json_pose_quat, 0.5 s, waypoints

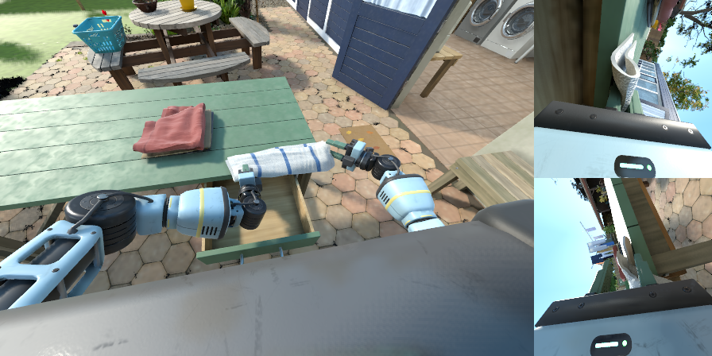R 626 -344 829, 75 65 -14, -10 -10 -99, 40. L 577 -6 821, 96 0 -27, 27 1 96, 8. Base. Head -10 55. Camera 167 -13 1339, 57 -10 -82, -17 -98 0
{"right": {"position": [0.626, -0.344, 0.829], "rotation": [0.595, -0.688, 0.311, -0.275], "gripper": 0.040}, "left": {"position": [0.577, -0.006, 0.821], "rotation": [0.428, 0.562, 0.566, 0.426], "gripper": 0.008}, "base": [0.000, 0.000, 0.000], "head": [-0.175, 0.959]}

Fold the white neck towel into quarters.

{"right": {"position": [0.628, -0.339, 0.840], "rotation": [0.596, -0.687, 0.312, -0.275]}, "left": {"gripper": 0.009}, "head": [-0.173, 0.959]}
